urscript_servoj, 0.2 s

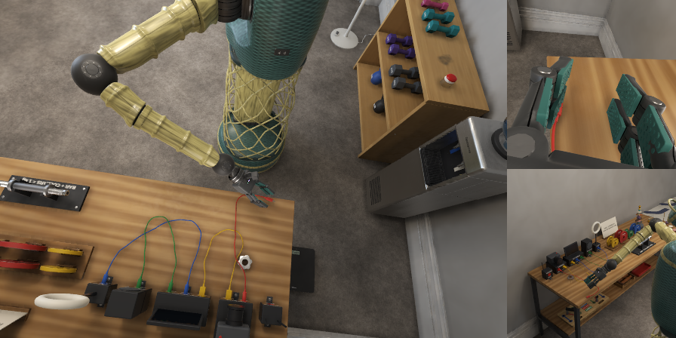R joints 88 52 59 114 2 8 76, 720 -78 106, 46 73 -51, 84 -54 0, 51. Torso joints 741. Base. Camera 963 -250 1055, -36 13 -92, 8 99 11
servoj([1.5442, 0.9117, 1.0340, 1.9947, 0.0425, 0.1363, 1.3324])
rq_move(139)
set_torso([0.741])
set_base([0.000, 0.000, 0.0000])

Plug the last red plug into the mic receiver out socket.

servoj([1.3917, 0.9448, 1.1635, 1.9757, -0.0465, 0.0194, 1.2866])
set_base([0.000, 0.000, -0.0005])
